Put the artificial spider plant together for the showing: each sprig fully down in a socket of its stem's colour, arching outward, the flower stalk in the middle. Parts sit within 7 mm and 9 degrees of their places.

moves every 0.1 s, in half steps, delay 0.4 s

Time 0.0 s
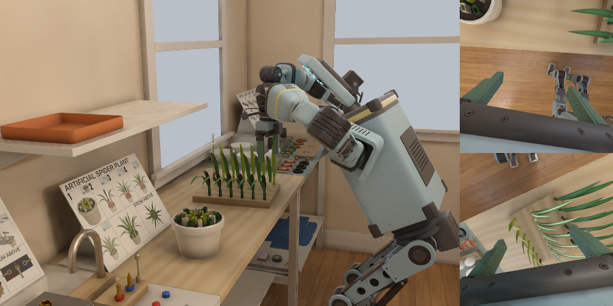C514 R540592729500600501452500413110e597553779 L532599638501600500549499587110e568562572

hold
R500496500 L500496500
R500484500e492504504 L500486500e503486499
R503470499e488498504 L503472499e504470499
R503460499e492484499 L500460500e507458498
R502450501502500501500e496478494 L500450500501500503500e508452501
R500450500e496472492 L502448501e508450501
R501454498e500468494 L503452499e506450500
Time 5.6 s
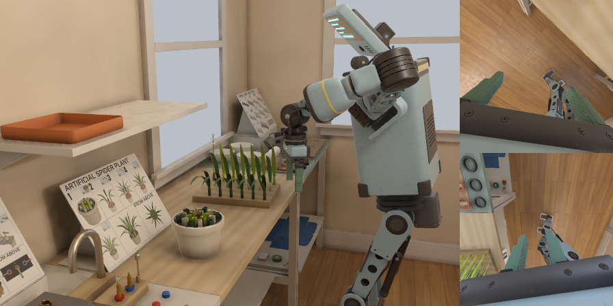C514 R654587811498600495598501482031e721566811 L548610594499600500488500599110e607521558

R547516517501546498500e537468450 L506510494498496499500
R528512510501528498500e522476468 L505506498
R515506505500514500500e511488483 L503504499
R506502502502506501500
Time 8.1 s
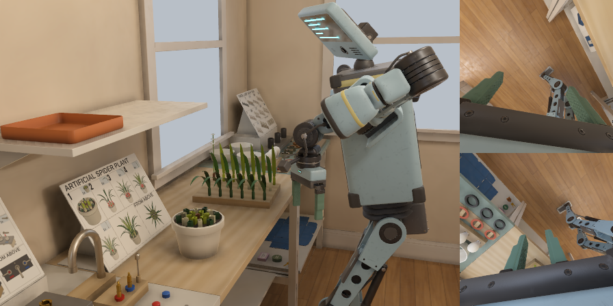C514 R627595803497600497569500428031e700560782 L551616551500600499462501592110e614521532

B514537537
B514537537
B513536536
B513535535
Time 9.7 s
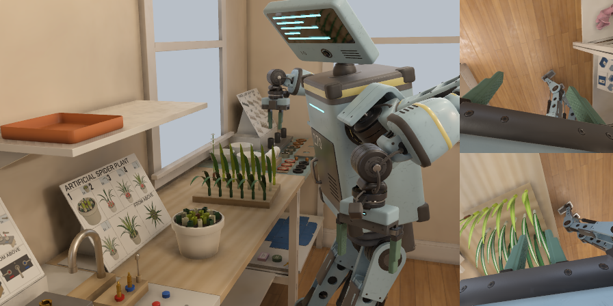C514 R546595742498600497591500459031e621560750 L570616480500600500430500571110e636521486

hold
hold
hold
hold
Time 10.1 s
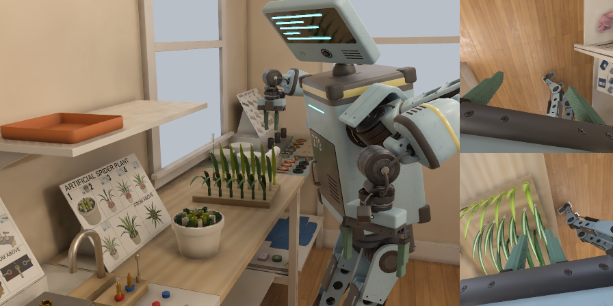C514 R541595737498600496592500462031e617560747 L573616476500600500428500569110e638521484

R498514495e503488499
R495532492e505476498
R492554487
R489566483500498500500
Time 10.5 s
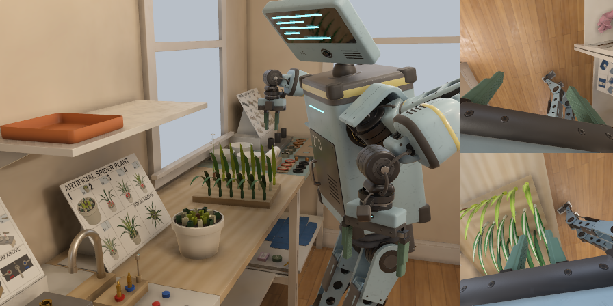C514 R541595737498600496592500462031e617560747 L573616476500600499428501569110e637521484

R490554486
R495534492
R499516497500500500500
hold
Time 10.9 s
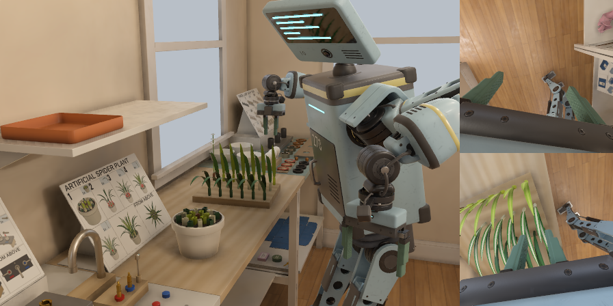C514 R540602735499600496592500462031e617556747 L573616476500600499428501569110e637521484

R500500500
hold
R500502500
R499514497502500501500
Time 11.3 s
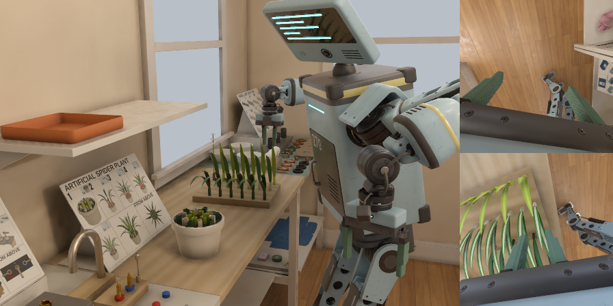C514 R539611733499600496593500463031e616556747 L573616476500600499428501569110e637521484

R499530496502498501500e497506501
R499546496502498501500e497508501
R499558497e495504502
R499560497e490500503
R501554498e490500503
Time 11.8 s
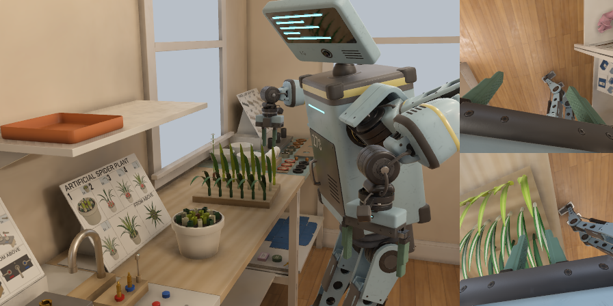C514 R539613733499600497593500463031e616556748 L573616476500600499428500569110e637521484

R501544498e490502503
R500530500e495502502
R499518502
R500510500
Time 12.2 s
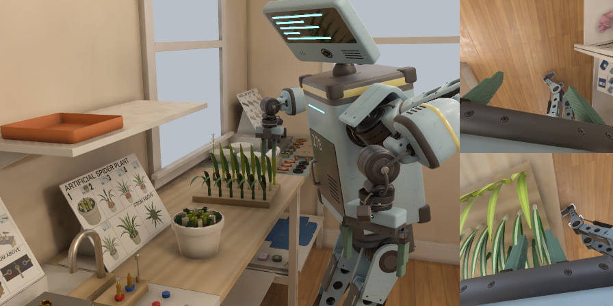C514 R539625732498600497593501464031e615557748 L573616476500600499428501569110e638521484

hold
hold
R500500500500500500492
hold
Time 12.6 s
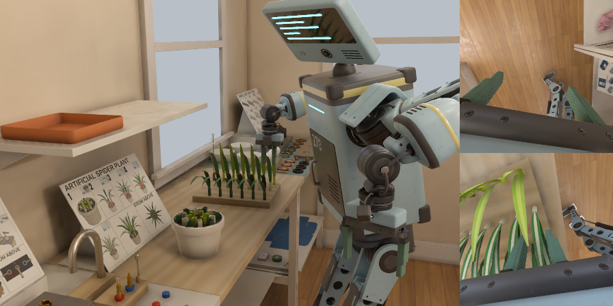C514 R539631732498600497593501464031e613557749 L573616476500600499428500569110e638521484

hold
R500500500500500500492
hold
R500500500500500500493
hold
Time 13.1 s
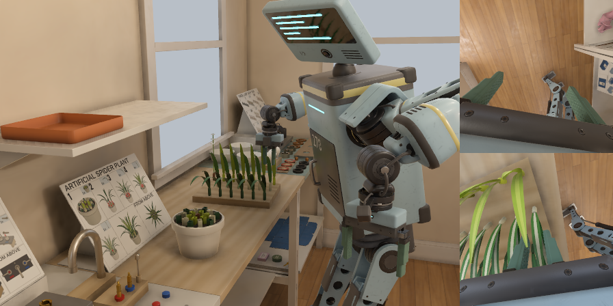C514 R539632732498600497593501464023e613557749 L573616476500600499428501569110e637521484

hold
R500498500
R500492500
R500484500
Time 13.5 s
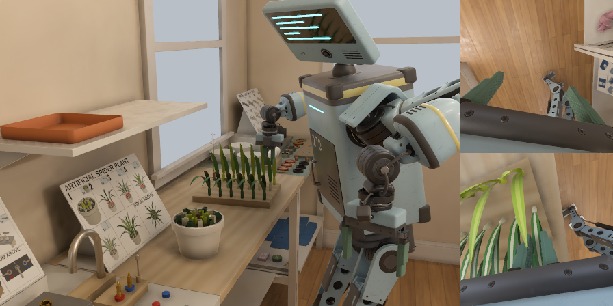C514 R539632732498600497593501464016e613557749 L573616476500600499428501569110e637521484

R500474500
R500468500
R500470500
R500476500
R500488500
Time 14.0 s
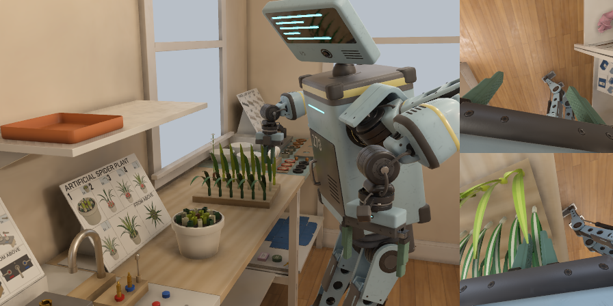C514 R539630732498600497593501464015e613557749 L573616476500600499428501569110e637521484

hold
hold
R499488497e500506500
R498474493e500506500
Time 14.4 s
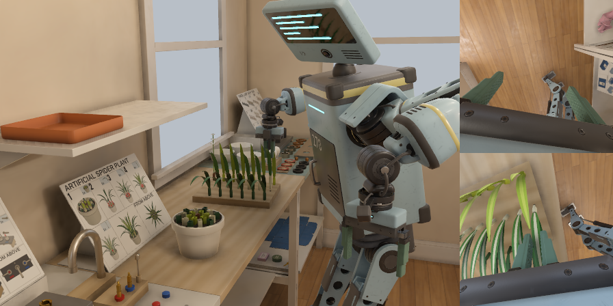C514 R539624732498600497593501464015e615556748 L573616476500600499428501569110e637521484

R496458488500502500500e497502501
R492440480e490500503
R487418465500504500500e476500508
R482404451e456502516
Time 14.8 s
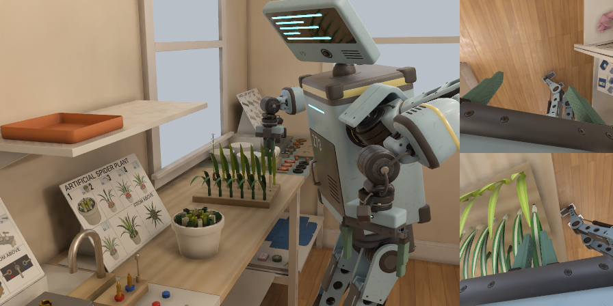C514 R539622731498600497593501464015e615556748 L573616476500600499428500569110e637521484

R476402438500504500500e432500522
R473408428499506497500e415488524
R473420422499504497500e401480520
R471432417
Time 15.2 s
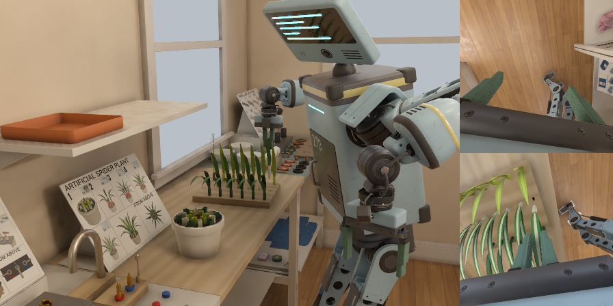C514 R538612728498600498593501462015e613557749 L573616476500600499428501569110e637521484

R468446412498494499500
R465456409498486499500
R461468401498474499500
R457476395498464499500e343496462
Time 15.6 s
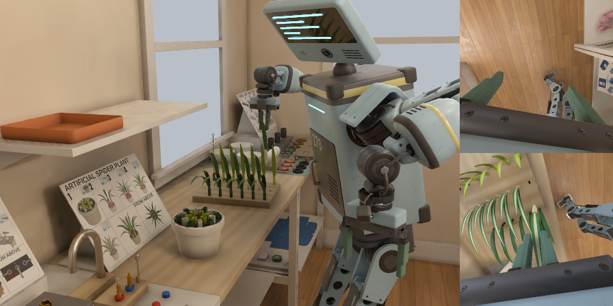C514 R532589712498600498591501459015e595555754 L573616476500600499428501569110e637521484

R453486389498456499500e350488445
R450494386498454499500e366474434
R448502385497456501500e391456431
R447508387497462501500e411444427
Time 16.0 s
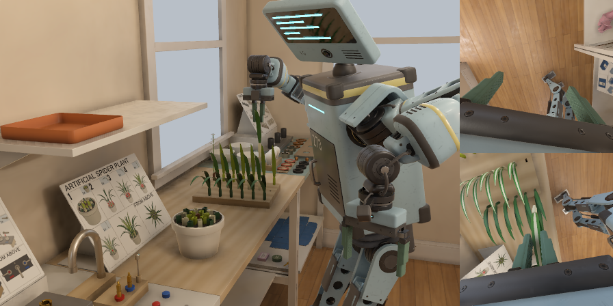C514 R524579692498600497595501469015e564554752 L573616476500600499428501569110e637521484

R448512390497470501500e419452419
R446516391499478502500e421472414
R444522390497482501500
R444522390497486501500
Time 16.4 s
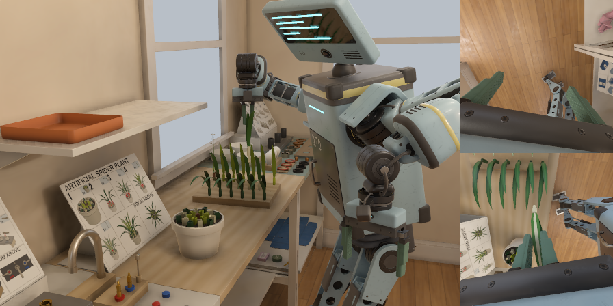C514 R515577670500600496600500498015e534549738 L573616476500600499428501569110e637521484

R444526390497490501500
R444526390497494501500
R443526392497500501500
R443528394499508502500
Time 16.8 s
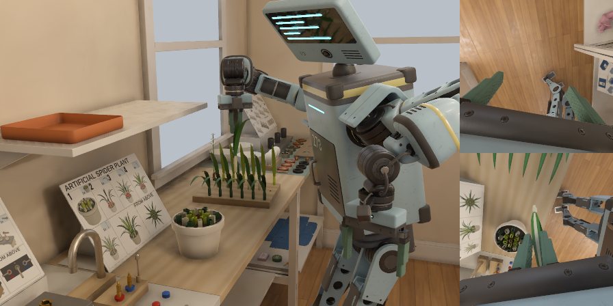C514 R502580642501600496598500521015e516541719 L573616476500600499428501569110e637521484

R444530397499514502500
R447532400497520501500
R452528415497520501500
R461526433499516502500
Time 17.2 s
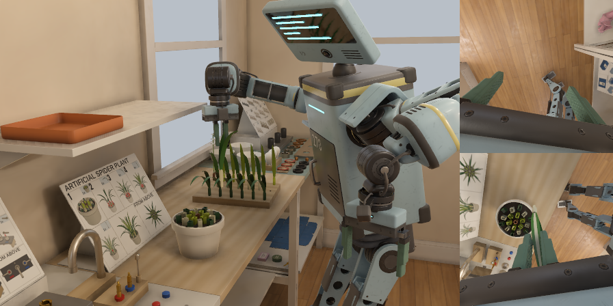C514 R490586618502600496597500526015e504543695 L573616476500600499428501569110e637521484

R473520456499510502500
R484514475
R490508492
hold
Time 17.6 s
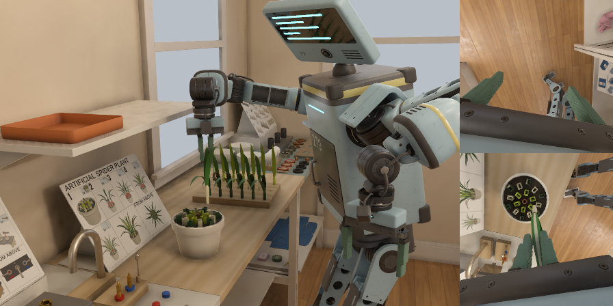C514 R479592596501600495599499514015e500545673 L573616476500600499428501569110e637521484

hold
hold
R497518497
R493536495
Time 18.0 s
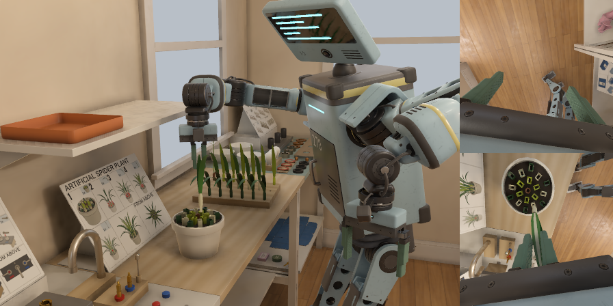C514 R476595589500600495599500510015e500546665 L573616476500600499428501569110e637521484

R494544498
R496538499
R500534500
R500530500
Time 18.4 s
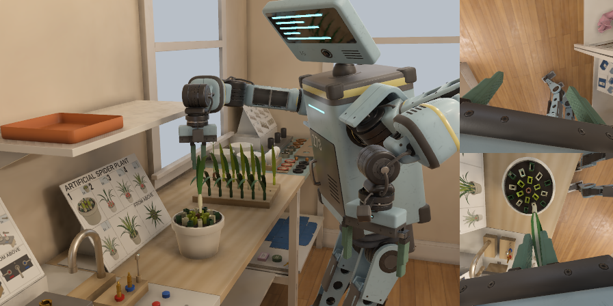C514 R475596589500600495600500510015e500547665 L573616476500600499428500569110e637521484

R500518500
hold
R499506502
hold
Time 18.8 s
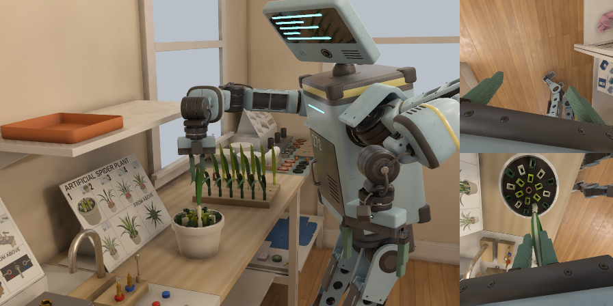C514 R475605589500600495600500510015e499552664 L573616476500600499428501569110e637521484

R499506502500500500511
hold
hold
hold
R500496500
